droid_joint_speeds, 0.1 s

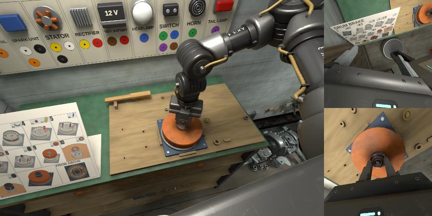R joints 102 31 -115 122 -69 -2 30, 438 -215 112, 1 0 -100, -51 -86 0, 34. L joints 0 138 35 119 -66 54 121, 372 342 496, 16 -15 -97, -55 -84 4, 110. Torso joints 741. Base. Head -18 50. Camera 123 -24 632, 61 -20 -77, -31 -95 0

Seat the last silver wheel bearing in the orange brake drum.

[0.03, -0.04, 0.01, 0.07, -0.03, -0.08, 0.11, 0.56, 0.01, -0.01, 0.00, 0.01, 0.00, 0.00, 0.00, 0.00, 0.001, 0.000, 0.000, 0.00, 0.00, 0.00]
